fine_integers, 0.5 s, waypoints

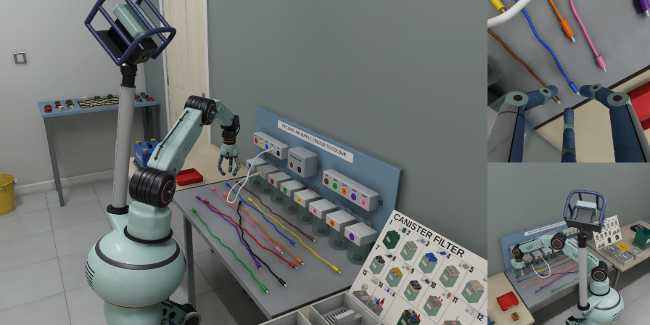R 463 407 82, -1 1 -100, -41 91 2, 40, tips 0 -28 146, 25 14 146, -24 14 147. Base. Camera -397 -1257 871, 46 81 -37, 87 -49 0
46327,40693,8167,6575,-30632,-267,4046,0,-2829,14648,2466,1411,14643,-2418,1409,14693,0,0,0

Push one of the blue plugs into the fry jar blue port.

46279,41166,4367,7639,-30378,-262,4098,0,-2812,14644,2524,1446,14712,-2462,1426,14723,0,0,-1
